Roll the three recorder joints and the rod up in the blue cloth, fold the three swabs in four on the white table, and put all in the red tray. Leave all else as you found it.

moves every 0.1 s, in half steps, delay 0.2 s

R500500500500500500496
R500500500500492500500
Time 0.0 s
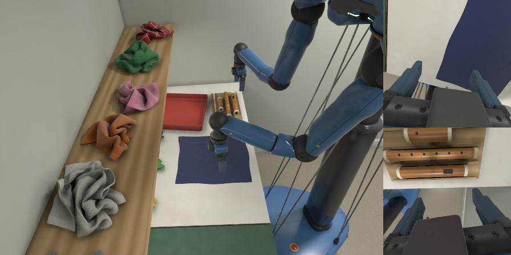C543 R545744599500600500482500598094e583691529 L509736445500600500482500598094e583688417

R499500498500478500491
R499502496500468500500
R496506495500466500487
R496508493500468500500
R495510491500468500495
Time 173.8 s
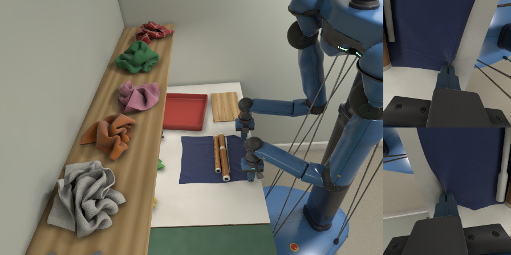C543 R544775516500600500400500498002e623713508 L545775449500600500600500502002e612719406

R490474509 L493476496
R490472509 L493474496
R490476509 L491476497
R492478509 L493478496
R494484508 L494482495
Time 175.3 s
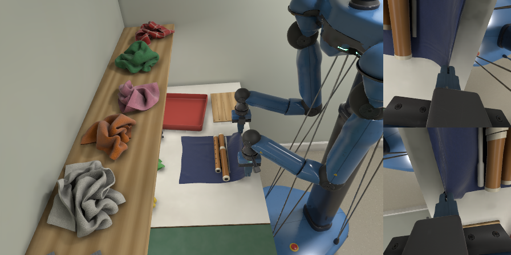C543 R539763519499600500400499498002e618715507 L540763448499600501600501501002e609719408

R472466498 L473466506499500502500
R470472498501500502500 L470470503499500504500
R466476498499500504500 L467476501
R462480499500500506500 L463482501501500504500
R460482499 L458484500500500506500
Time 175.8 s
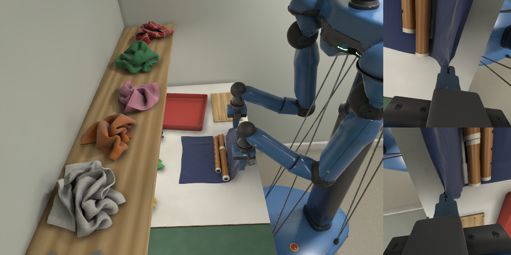C543 R531753519496600500400496498002e611717509 L532754450496600500600504501002e602718411

R458486500499500504500 L458486498500500506500
R458492500499500504500 L458492500
R458498500 L460498499
R460502499501500498500 L460502499499500498500
R460504499501500496500 L460504499
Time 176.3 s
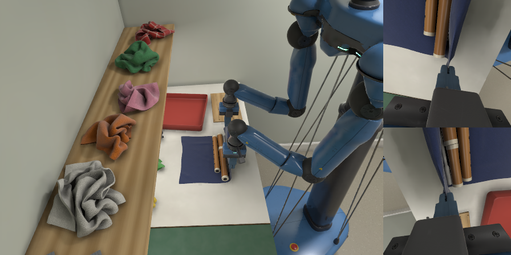C543 R520750519492600500400492498002e601718510 L521750450492600500600508501002e594716415

R460508497501500496500 L460508499501500496500
R464510498499500496500 L464510498501500496500
R468510499499500496500 L466510499501500496500
R471512500 L471512500
R473516500501500498500 L475516499499500498500
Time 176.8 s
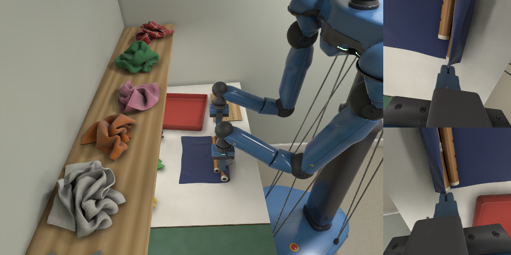C543 R509752519496600500400496498002e589719512 L510752449496600500600504501002e585713418

R475520499501500498500 L477520499499500498500
R479522500499500498500 L479522500499500498500
R483522499499500498500 L481522499499500498500
R485522500499500498500 L485522500501500498500
R489522499 L490524501
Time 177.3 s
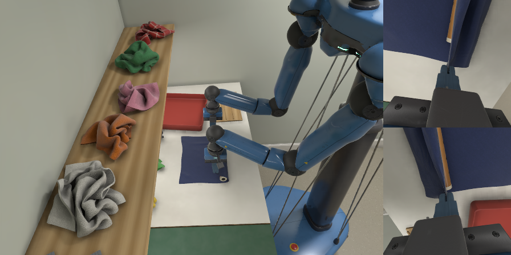C543 R502757519499600500400499498002e581718512 L504758449499600500600501501002e578711420

R492524500 L492526500500500500500
R494526500 L494524500
R496524499 L496522499
R496518499 L498518499
R498512501 L498512501
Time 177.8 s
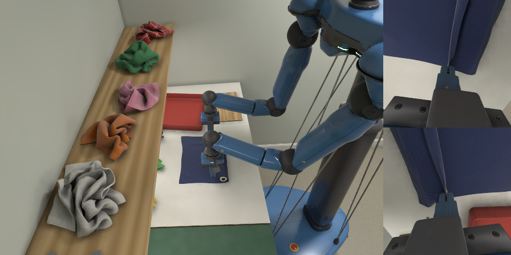C543 R500764519499600500400499498002e579718512 L501765449500600500600500501002e575709420

L498506501
R500502500
hold
hold
hold
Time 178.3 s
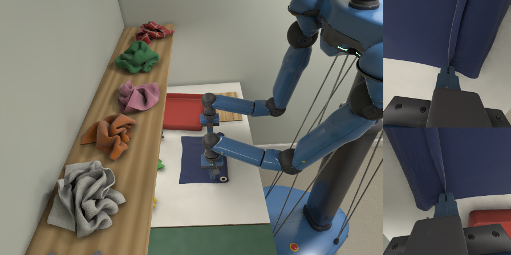C543 R499767519499600500400499498002e579718512 L500767449500600500600500501002e575709420

R502502499501500496500 L500502500501500496500
R502508499502500491500 L500508500500500494500
R500514500501500489500 L500514500500500494500
R498516501499500490500 L502518499500500494500
R500518500500500492500 L500518500500500494500
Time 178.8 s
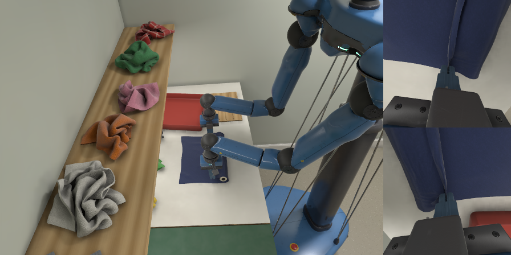C543 R499768518504600500400504498002e577717512 L500768449503600500600497501002e573708421

R504524501500500492500 L500516500500500494500
R506526500501500489500 L500514500500500492500
R504524501501500489516 L498512501500500492516
R497510503 L495504497
R497504505 L494500495
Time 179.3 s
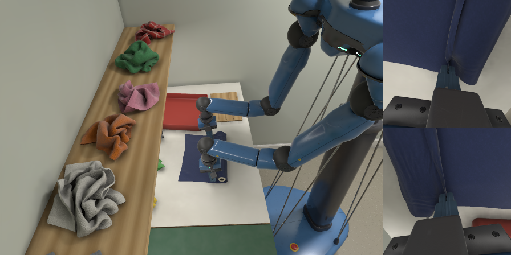C543 R499772518512599500401512498002e572716513 L501773449510600500600490501002e570706421

R499500502
hold
hold
hold
hold
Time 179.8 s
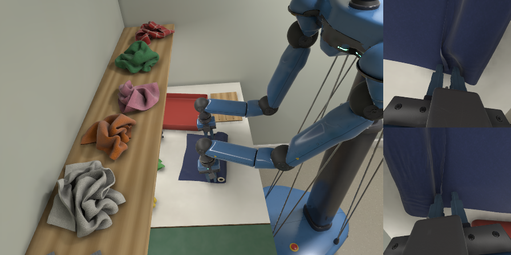C543 R498773519514599500401514498018e570716513 L500773449511599500599489501018e568705422

hold
R500494500 L500494500
R498490501 L498488501
R496484501 L496484499
R496478499 L494480500
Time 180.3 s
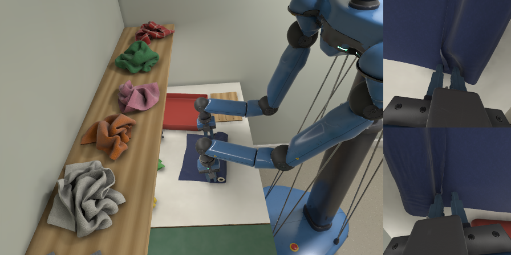C543 R498772519514599500401514498018e570716513 L499773449511599500599489501018e568705422

R494472500500500506500 L494472500500500506500
R493468498498500515500 L493466498500500513500
R493466498499500519500 L495466497500500513500
R491466497501500516500 L491468497500500513500
R483470492499500511500 L483472492500498508500
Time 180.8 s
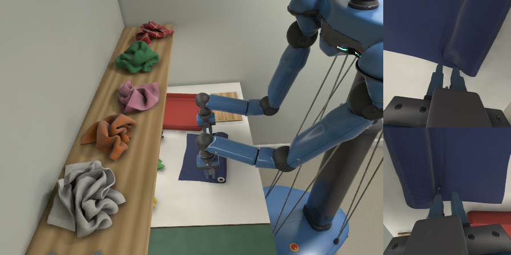C543 R496765519506600500400506498018e571716513 L498766448505600500600495501018e569706421

R471476488499498504503 L476476488501498502503
R459478481 L463476482
R451478475499498498504 L456478478499498498504
R445478470 L450478471
R440478466 L445478468
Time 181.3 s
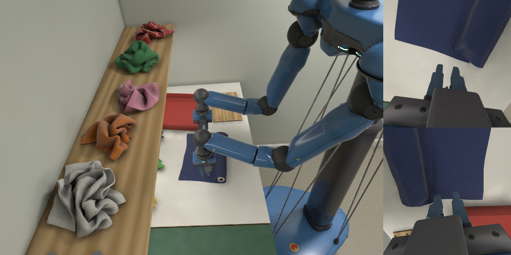C543 R489758516500600500400500497022e569715512 L491758445500600500600500502018e568705420

R435480465500498500500 L442480467501498502500
R435480465500498500503 L442482467501498502503
R437482464 L444482466498498501500
R440484466501498502500 L447484468
R448486472 L454486472500498500500
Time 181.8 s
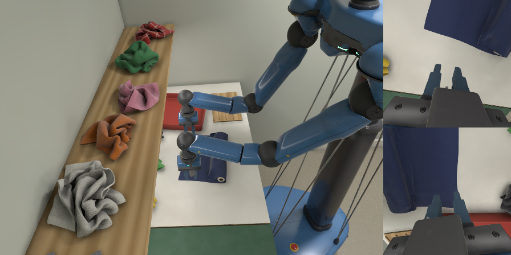C543 R470752505501600500400501496025e548707509 L474752435501600500600499504025e551694419

R457490475500498500503 L462488478501498502503
R470492482 L473492485
R482494489 L485496490500498500500
R493496496 L494496493
R498498499 L498498499
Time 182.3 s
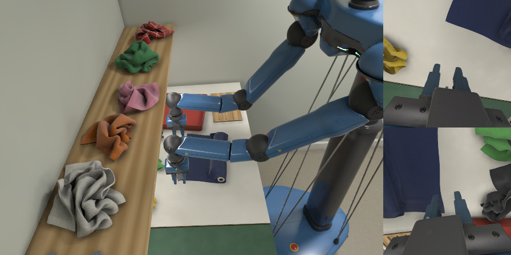C543 R459749499501600500400501494028e539700506 L464750430500600500600500505028e544685417

hold
hold
hold
R500508500e502512501 L502508499e502512499
R500526500e502528501 L502524499e502528499
R501540502e502540501 L500540500e500540500
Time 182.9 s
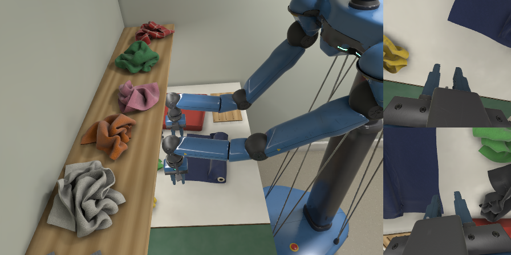C543 R459749499500600500400500494028e538700506 L464750430501600500600499506028e542684417

R500548500e502544501 L498550501e500542500
R500552500e502544501 L500554500e500542500
R500546500e502542501 L500546500e500542500
R500536500e500542500 L500536500e502542499
R500526500e500540500 L500524500e502544499
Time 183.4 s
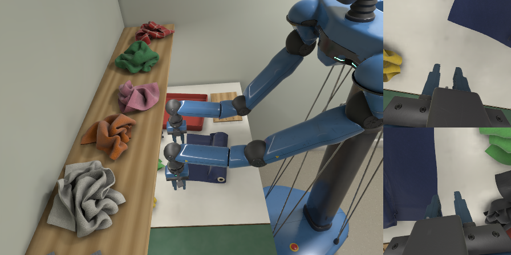C543 R459761499500600500400500494028e538710506 L464761430501600500600499506028e542694417

L502512499
hold
hold
hold
hold
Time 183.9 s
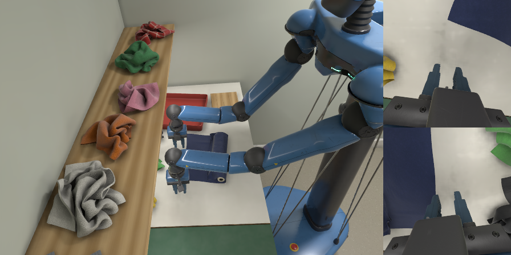C543 R458766499500600500400500494028e538717506 L464767430500600500600500506028e542702417

B500500499
B500500489
B500500471
B500500456
B500500451
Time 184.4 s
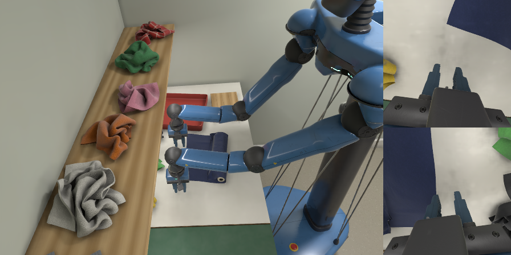C543 R460767503500600501400500497028e538717507 L463767433501600500600499504028e542701418

B500500457
B500500472
hold
hold
hold
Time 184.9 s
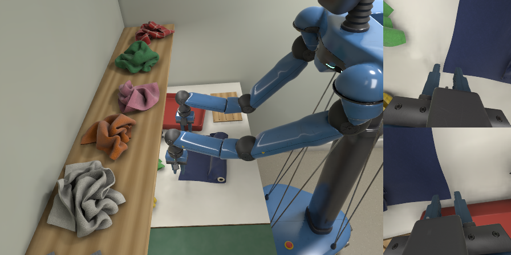C543 R467767527500600500401500511028e546717520 L461767458501600500599499489028e536701431

hold
hold
R501504504500500500497 L500502500500500500497
R501508504 L499508498
R500514506 L499514496
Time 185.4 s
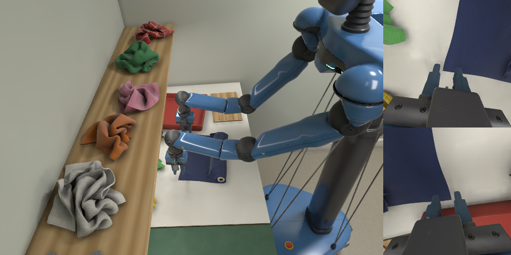C543 R467767526500600500401500511028e546717520 L461768456501600500599499489028e536701431

R499518511 L498516494500500500495
R500520513 L496518495
R499520511498498501492 L497518497498500501497
R500516508 L497514497
R500510506 L499510498501500502500
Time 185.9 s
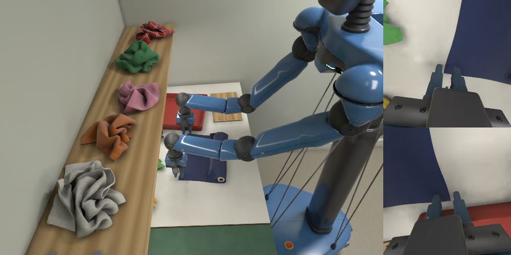C543 R467772528501600500401501511019e546717520 L460772455501600500599499489017e535700430

R501506504 L499504498
hold
hold
R500498500
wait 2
R499498498
hold
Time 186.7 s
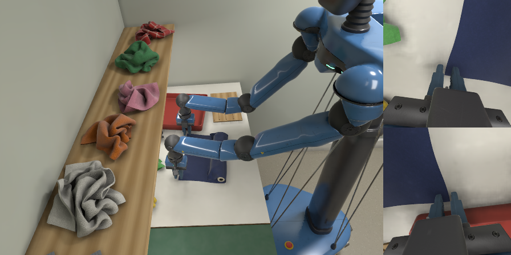C543 R467774529500600499401500510017e546717521 L460774455500600500599500489017e534700430

hold
hold
R502504499 L500504500
R502508499 L500508500
R500508500 L500508500
R500508500 L500508500
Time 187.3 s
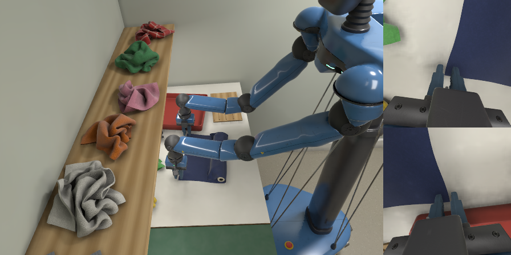C543 R467774529500600500401500510017e546717521 L460774455500600500599500489017e534700430

hold
hold
hold
R500502500500500500483 L500502500500500500493
hold
hold
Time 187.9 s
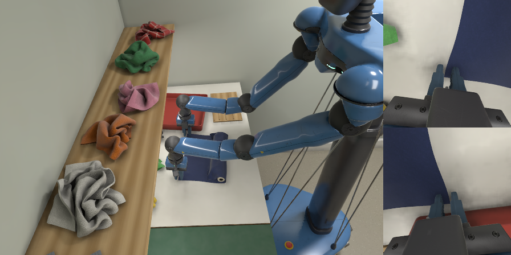C543 R467775529500600500401500510017e546717521 L460775455500600500599500489017e534699431

hold
L500502500500500500497
hold
L500502500500500500497
hold
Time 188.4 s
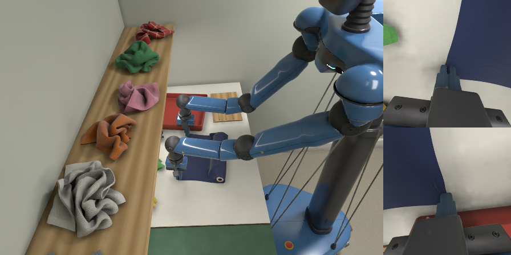C543 R467775529500600500401500510000e546717521 L460775455500600500599500489004e534699431

hold
hold
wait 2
R500498500501500502500 L500498500
R502490499501500504500 L502490499499500504500
R506482498502500506500 L506480500
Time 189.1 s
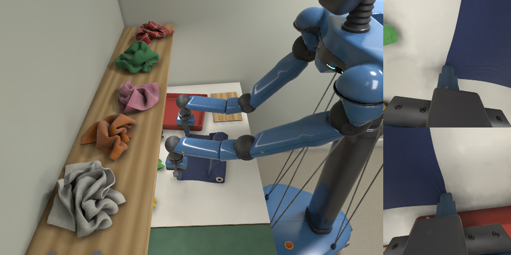C543 R467775529500600500401500510000e546717521 L460775455500600500599500489000e534699431

R510474497502500506500 L510474499501500504500
R512470499499500504500 L510470499502500506500
R510470499499500504500 L510472499500500506500
R514470498502500506500 L513470500500500506500
R516466497501500510500 L516466499500500508500
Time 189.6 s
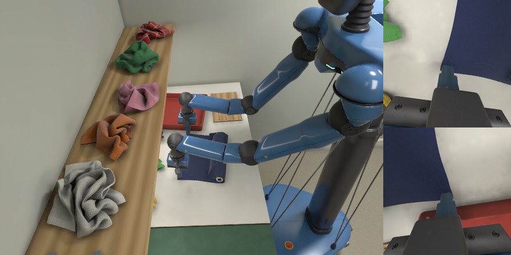C543 R469770529496600500401496510000e550720521 L461770455496600500599504490000e540706429

R520464498501500510500 L520464498501500510500
R522464498501500510500 L522464498501500510500
R518470497501500510500 L518472499501500510500
R512480499500500508500 L512482499501500510500
R504490501 L504490499
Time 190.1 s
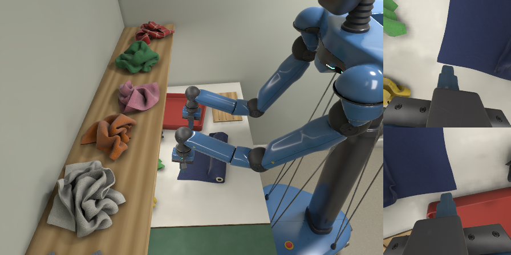C543 R474760528486599501402486510000e559725520 L467760454486599501598514490000e550716427

R500498500501500502500
R500500500 L498500501
hold
R500500500499500498510 L500500500500500500510
R498504501498500494500 L498504501501500496500
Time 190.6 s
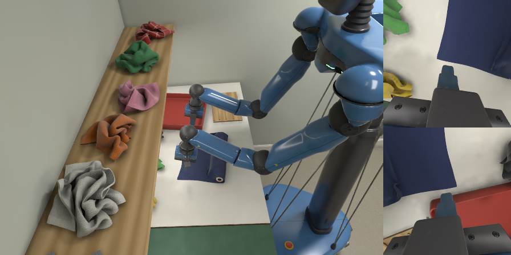C543 R475758528483598502402482510000e561726519 L467758454483598501598517490000e551717427

R496510499500500492520 L496510501499500490520
R492518500499500490500 L492518500499500488500
R488524501499500488531 L487524500499500488527
R490530501499500488500 L487528500499500490500
R489532499499500490512 L490530501499500490510
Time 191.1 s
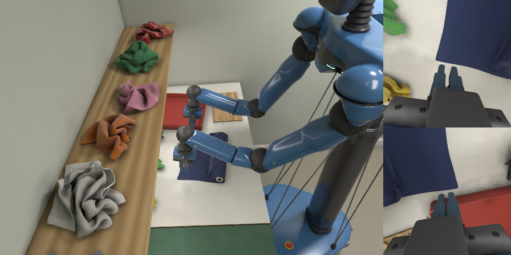C543 R474760528488599501401488510014e557724520 L466760454489599501599511490019e548714428

R493530498499500490500 L492530500499500490500
R496526499499500490500 L494528500499500490500
R498526501 L496526499500500494500
R498524501 L498524501
R502522499 L502520499
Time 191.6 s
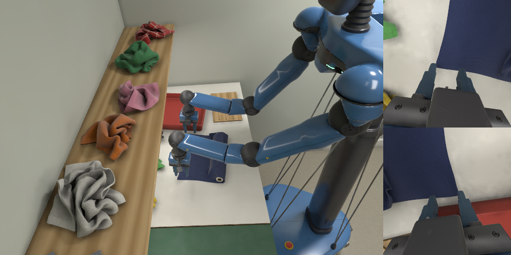C543 R472769528500600500401500510041e551721520 L464769454499600500599501490042e540706429

R502518499 L502516501
R500514500 L500514500
R500508500 L498510501
R500506500 L500506500
L502504499
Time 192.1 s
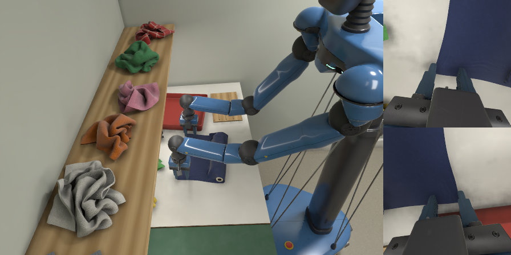C543 R471775528500600500401500510041e551721520 L463775454500600500599500489042e539705429

hold
hold
R500502500
L500502500
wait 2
R500502500500500500490 L500502500500500500493
R500502500500500500490
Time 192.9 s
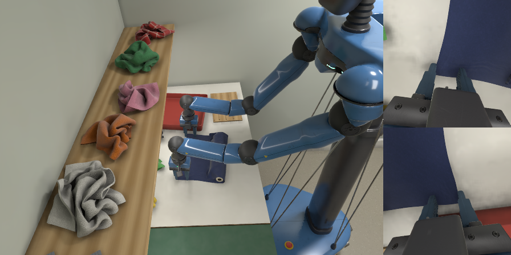C543 R471775528500600500401500510041e551721520 L463775454500600500599500490041e538705429

R500502500500500500490
R500502500500500500490 L500502500500500500493
R500502500500500500490 L500502500500500500493
L500502500500500500493
L500502500500500500493
hold
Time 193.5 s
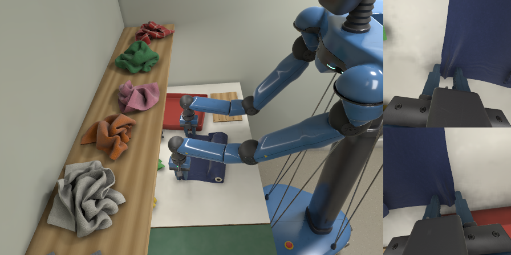C543 R471775528500600500401500510031e551721520 L463775454500600500599500490028e538705429

hold
hold
hold
hold
hold
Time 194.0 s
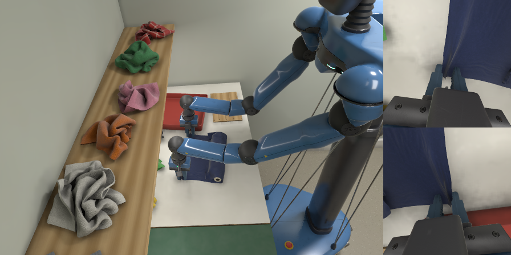C543 R471775528500600500401500510021e551721520 L463775454500600500599500490021e538705429

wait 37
R500502500500500500490 L500502500500500500493
R500502500500500500490
R500502500500500500490
L500502500500500500504
R500502500500500500493
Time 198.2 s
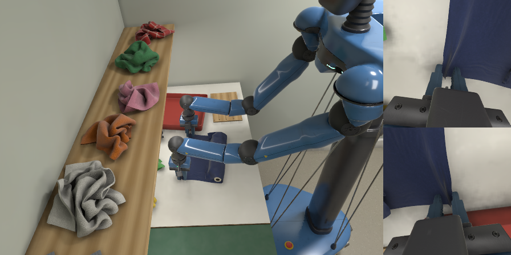C543 R471775528500600500401500510021e551721520 L463775454500600500599500490021e538705429

R500502500500500500494 L500502500500500500495
hold
L500502500500500500494
L500502500500500500504
L500502500500500500504
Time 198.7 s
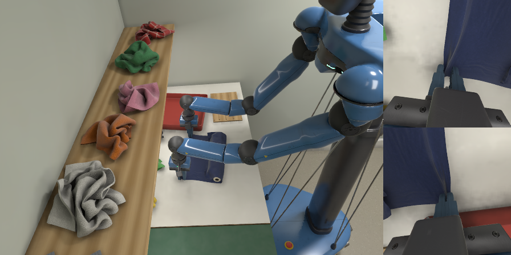C543 R471775528500600500401500510002e551721520 L463775454500600500599500490015e538705429

L500502500500500500504
hold
hold
hold
L500502500500500500504
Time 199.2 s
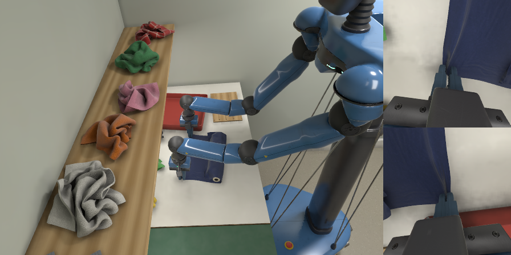C543 R471775528500600500401500510002e551721520 L463775454500600500599500490009e538705429

hold
hold
hold
hold
hold
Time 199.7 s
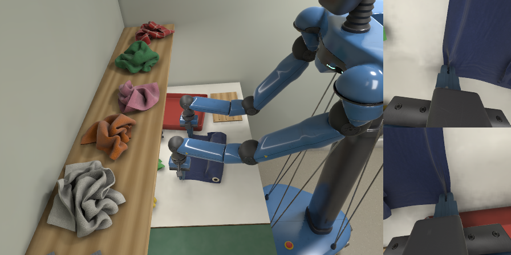C543 R471775528500600500401500510002e551721520 L464775454500600500599500490002e538705429

hold
hold
hold
hold
hold
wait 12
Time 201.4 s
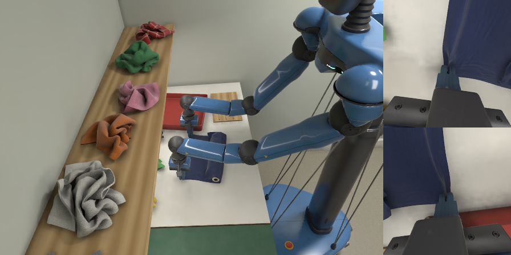C543 R471775528500600500401500510002e551721520 L464775454500600500599500490002e538705429

hold
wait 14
R502498499501500502500 L500498500499500502500
R502492499 L502490499499500504500
R504480499501500504500 L504480501501500504500
R508472498500500506500 L506474500501500504500
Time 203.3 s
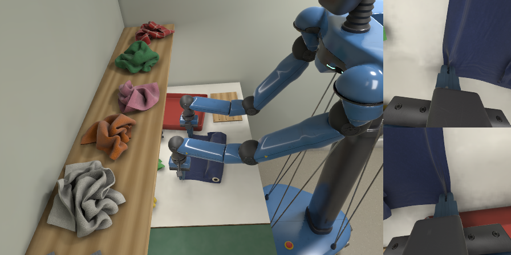C543 R472775528499600500401499510002e552721520 L464775454499600500599501490002e539705429

R510472497 L508472500499500504500
R508472500501500504500 L508470500500500506500
R510470499502500508500 L510472499500500508500
R512472497501500510500 L512472499500500508500
R514470498501500510500 L515470500501500510500
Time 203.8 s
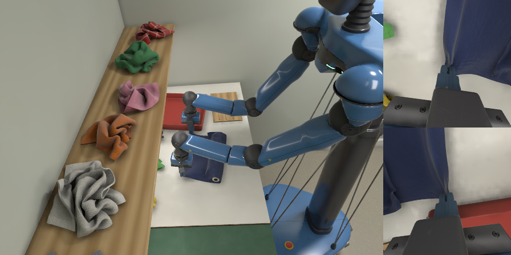C543 R473768528495600501401495510002e555723520 L465768455495600500599505490002e544711428

R515468500501500510500 L515468500501500510500
R516468499501500510500 L516470499501500510500
R518472499501500510500 L518470499501500510500
R520472496501500512500 L522470498501500512500
R524470497501500512500 L524470497502500514500
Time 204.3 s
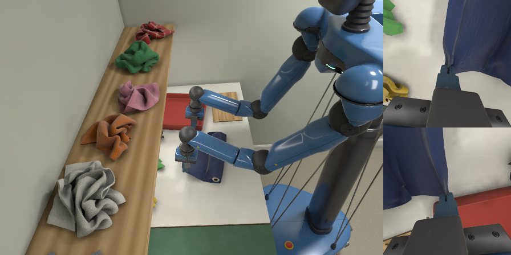C543 R477760527485599502402485510002e562727519 L469760454485599501598515490002e552717427

R529470498500500515500 L528472496502500514500
R530472497500500515500 L530472495502500514500
R532476497502500514500 L532474497502500514500
R534478496502500514500 L532480497500500515500
R534482496502500514500 L534484496500500513500
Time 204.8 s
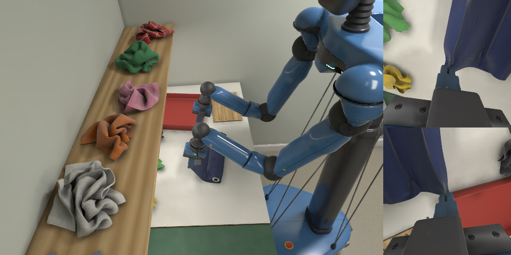C543 R485751526471596503405471510002e574732518 L477751453471596503595530490002e564726424

R536486496501500512500 L537486497501500512500
R538490495501500512500 L537488497501500512500
R538490495501500512500 L539490497501500512500
R539492497501500512500 L540492494501500512500
R541496496501500510500 L540496494501500510500
